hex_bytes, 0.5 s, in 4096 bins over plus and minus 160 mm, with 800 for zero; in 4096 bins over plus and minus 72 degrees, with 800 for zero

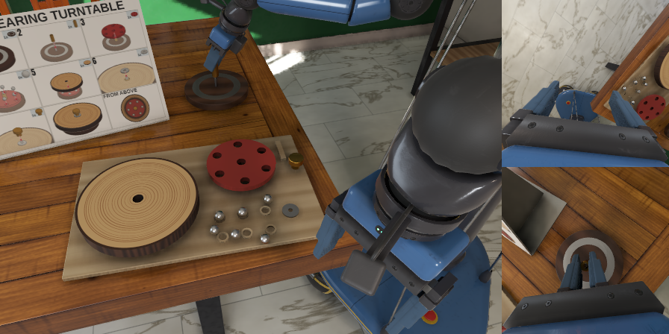R -103 495 881, -43 88 22, 44 0 90, 17. L 114 373 203, -13 99 2, -62 -10 78, 94. Base. Camera 584, -1 70 71, 100 1 0

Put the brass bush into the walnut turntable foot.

7587FE930800800800A86800800800800800800000800800800
